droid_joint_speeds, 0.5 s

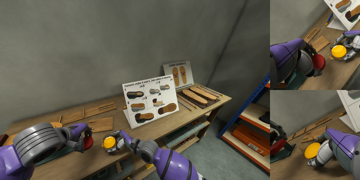R joints 41 25 -48 101 40 -24 61, 457 92 31, -6 90 -44, 100 6 0, 59, tips 15 11 125, 23 89 129, 6 83 125, -10 43 56. L joints 48 50 -31 138 31 -92 51, 427 186 118, 1 0 -100, -100 3 -1, 49, tips 15 -13 124, 24 -78 125, 5 -77 125, -10 -42 56. Torso joints 429. Base. Camera 176 -10 534, 85 -10 -52, -12 -99 0

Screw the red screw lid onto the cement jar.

[0.00, 0.00, 0.00, 0.00, -0.01, -0.01, 0.00, 0.53, 0.000, 0.000, 0.000, 0.000, 0.000, 0.000, 0.000, 0.000, 0.000, 0.000, 0.000, 0.000, 0.38, -0.55, -0.43, -0.25, -0.30, -0.32, 0.13, 0.64, 0.000, 0.000, 0.000, 0.000, 0.000, 0.000, 0.000, 0.000, 0.000, 0.000, 0.000, 0.000, 0.000, 0.000, 0.000, 0.000]
